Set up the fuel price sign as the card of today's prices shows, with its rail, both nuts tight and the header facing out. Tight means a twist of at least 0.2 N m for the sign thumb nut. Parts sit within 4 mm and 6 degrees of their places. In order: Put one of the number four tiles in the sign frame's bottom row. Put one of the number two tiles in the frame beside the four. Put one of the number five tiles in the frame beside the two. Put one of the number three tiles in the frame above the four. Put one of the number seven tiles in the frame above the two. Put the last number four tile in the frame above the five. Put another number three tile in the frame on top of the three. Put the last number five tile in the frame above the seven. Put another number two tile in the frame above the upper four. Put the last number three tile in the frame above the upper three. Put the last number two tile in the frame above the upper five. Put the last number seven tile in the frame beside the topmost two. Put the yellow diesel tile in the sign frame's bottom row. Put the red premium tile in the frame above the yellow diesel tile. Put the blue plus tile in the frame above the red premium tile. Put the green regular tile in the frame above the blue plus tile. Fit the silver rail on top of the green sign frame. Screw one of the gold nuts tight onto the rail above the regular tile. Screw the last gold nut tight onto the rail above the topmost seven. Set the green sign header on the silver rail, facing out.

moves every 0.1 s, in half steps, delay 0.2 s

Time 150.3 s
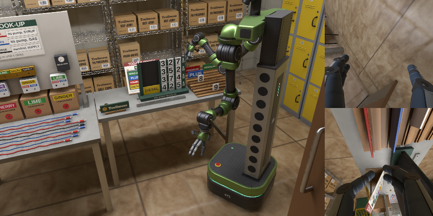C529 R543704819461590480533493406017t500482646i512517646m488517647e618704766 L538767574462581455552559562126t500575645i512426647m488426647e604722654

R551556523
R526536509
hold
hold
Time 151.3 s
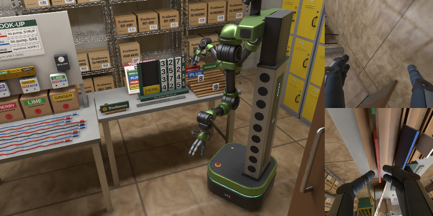C529 R557716826460590482531495405017t500482646i512517646m488517647e631711763 L538767574462581455552559562126t500575645i512426647m488426647e604722654

R500550497t500504500i500496500m500495500
R501542498t500505500i500495500m500494500
R501530498t500505500
Rt500505500i500495500m500494500
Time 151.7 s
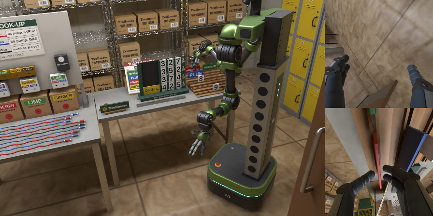C529 R556721826460590483530495405016t500483646i512517646m488516647e632713761 L538767574462581455552559562126t500575645i512426647m488426647e604722654

Rt500505500i500495500m500494500
Rt500505500i500495500m500494500
Rt500500499i500495500m500499499
Rt500503498i500499499m500497498
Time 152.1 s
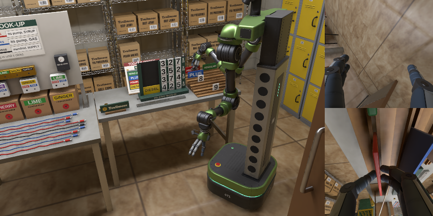C529 R556725826460590483530495405004t500489646i512511647m488510647e633713759 L538767574462581455552559562126t500575645i512426647m488426647e604722654

Rt500507497i500497498m500494497
Rt500510496i500495497m500492497
Rt500510496
R500500497i500494498
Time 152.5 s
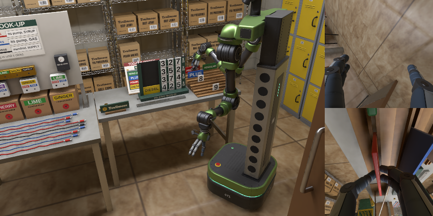C529 R556725826460590483530495405002t500489645i512509647m488509647e633714759 L538767574462581455552559562126t500575645i512426647m488426647e604722654

Rm500492497
hold
hold
R501482498
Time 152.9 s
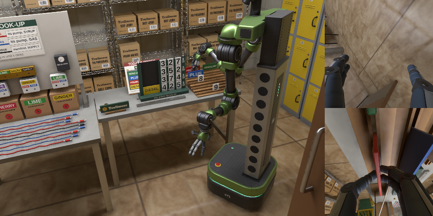C529 R556725826460590483530496405001t500490645i512509646m488509647e633714759 L538767574462581455552559562126t500575645i512426647m488426647e604722654

R500460497
R492424493502498501500
R480398483503498503500
R454386461506496505500
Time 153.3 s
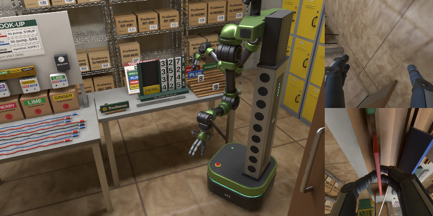C529 R556724826460590483530495405001t500490645i512509646m488509647e633713760 L538767574462581455552559562126t500575645i512426647m488426647e604722654

R429390439509496505500
R406400422510496506500
R396408413509496508500
R391414409509496508500
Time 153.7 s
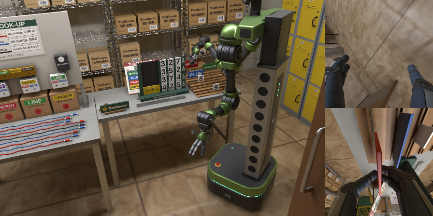C529 R550707821458590485532499405001t500490645i512509647m488508647e626709763 L538767574462581455552559562126t500575645i512426647m488426647e604722654

R389416408506494508500
R388416409506496508500
R388412412
R391410415
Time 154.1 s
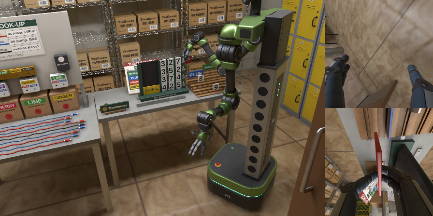C529 R533693807455589489534505406001t500490645i512509647m488508647e614704760 L538767574462581455552559562126t500575645i512426647m488426647e604722654

R393406416502500501500
R396404416
R397402414500502500500
R400402411498502499500t500508497i500493497
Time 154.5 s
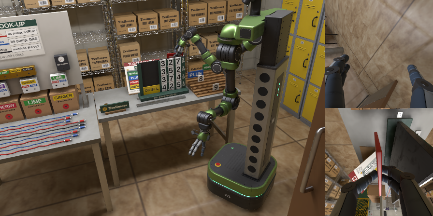C529 R515679792454588490535507407001t500490645i512509647m488508647e599695756 L538768574462581455552559562126t500575645i512426647m488426647e604722654

R401406407497504497500
R400414401495504496500
R398430394494506495500
R396458387492504493500
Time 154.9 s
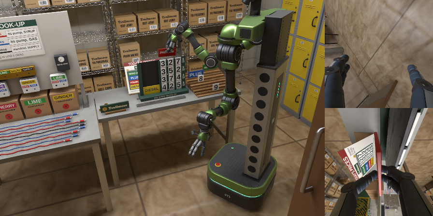C529 R498664778454588490534506406001t500490645i512509647m488508647e585680750 L538768574462581455552559562126t500575645i512426647m488426647e604722654

R395486386492504493500
R399518397491502495500
R406540416493502496500
R422548449
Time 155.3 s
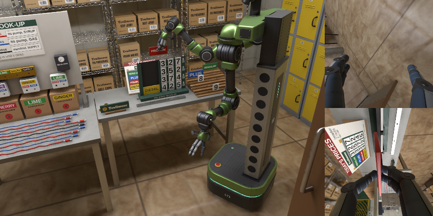C529 R479656758458590487532501405001t500490645i512509646m488508647e572660737 L538768574462581455552559562126t500575645i512426647m488426647e604722654

R442540479497502500500
R466524497
hold
R499504502499500502500
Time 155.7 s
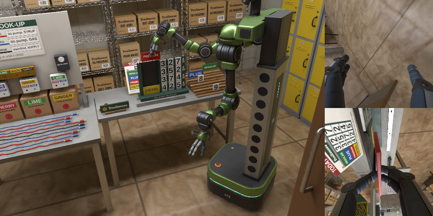C529 R467662749460591485531498405001t500490645i512509646m488508647e570653734 L537768574462581455552559562126t500575645i512426647m488426647e604722654

hold
hold
hold
hold
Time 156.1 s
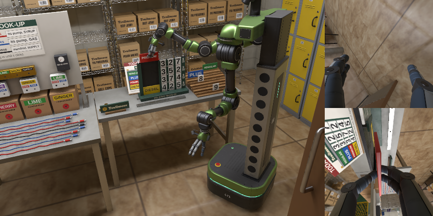C529 R465664749460590484531497405001t500490645i512509646m488508647e570652734 L538768574462581455552559562126t500575645i512426647m488426647e604722654

hold
R505496504
hold
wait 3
R503500508500496500500
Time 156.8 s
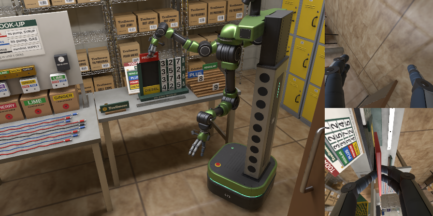C529 R465664749460590484531497405001t500490645i512509646m488508647e570652734 L538768574462581455552559562126t500575645i512426647m488426647e604722654

R503504515501494498500
R500510524
R499512526
R499512520500498500500
R501514511
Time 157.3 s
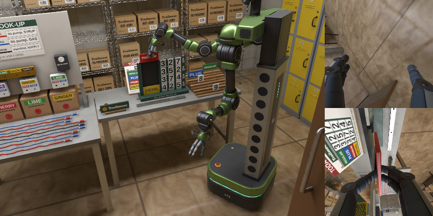C529 R465665752461591484533497406001t500490645i512509646m488508647e570652736 L538768574462581455552559562126t500575645i512426647m488426647e604722654

R503518503
R503528500
R504532498
R504534498
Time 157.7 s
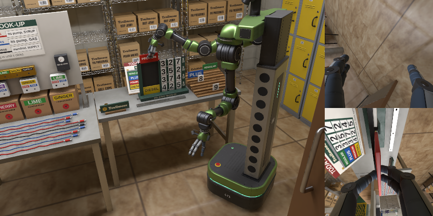C529 R464667754461591483534497406001t500490645i512509646m488508647e570652737 L538768574462581455552559562126t500575645i512426647m488426647e604722654

R504524498
hold
hold
hold
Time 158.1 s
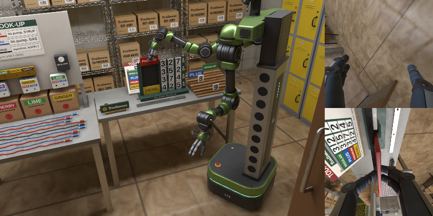C529 R464673753461591483533497406001t500490645i512509646m488508647e571656736 L538768574462581455552559562126t500575645i512426647m488426647e604722654

R504498501
hold
Rt500504499i500496499m500496499
R504494501t500500499i500499500m500499500
R503492500t500499500i500502500m500501500
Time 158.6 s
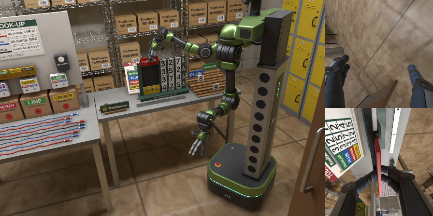C529 R464673753461591483534497406001t500490645i512509646m488508647e571656736 L538768574462581455552559562126t500575645i512426647m488426647e604722654

Rt500497500i500503500m500503500
R503492500t500497500i500504500m500504500
R504492501t500493500i500506500m500508500
R504484501t500495500
